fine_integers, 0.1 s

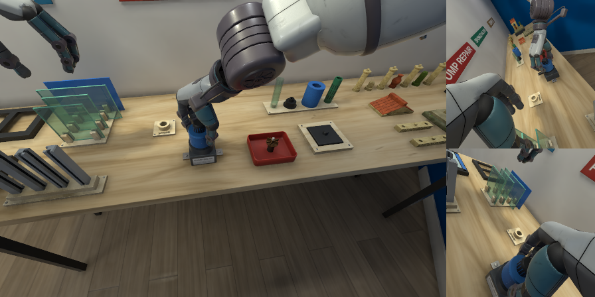R 582 86 942, 1 0 -100, 67 74 0, 49, tips 22 21 153, 31 92 155, 5 88 155. L 615 417 1086, 0 0 -100, -42 91 1, 64, tips 21 -16 153, 30 -100 155, 5 -100 155. Camera 246 5 1267, 65 4 -76, 7 -100 0
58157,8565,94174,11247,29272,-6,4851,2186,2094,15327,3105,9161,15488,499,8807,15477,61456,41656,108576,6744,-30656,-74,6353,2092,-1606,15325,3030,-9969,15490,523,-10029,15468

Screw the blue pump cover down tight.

57859,8549,94086,15329,27358,-19,3395,2901,6496,14022,2965,5997,14558,661,7152,14937,61378,41690,108559,6748,-30655,-74,6382,2101,-1585,15324,3026,-9948,15488,526,-10034,15464
